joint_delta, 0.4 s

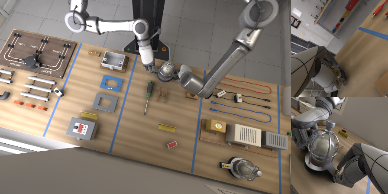R joints 27 28 -76 119 -10 -79 91, 465 13 892, 8 23 -97, 99 5 9, 7, tips 16 34 134, 16 67 136, 7 47 81, -11 43 72. L joints 67 36 -97 63 -66 87 9, 517 166 866, -8 -23 -97, 95 -32 0, 10, tips 15 -31 133, 17 -68 135, 7 -48 70, -11 -45 62. Torso joints 854. Base. Camera 865 -52 1675, -27 2 -96, 2 100 2

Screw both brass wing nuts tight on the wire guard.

R483456522488492415549493t501509498i501491498m500500496r500500497 L499500499500499499499490t505459480i508541478m500499498r500500499 B500500500
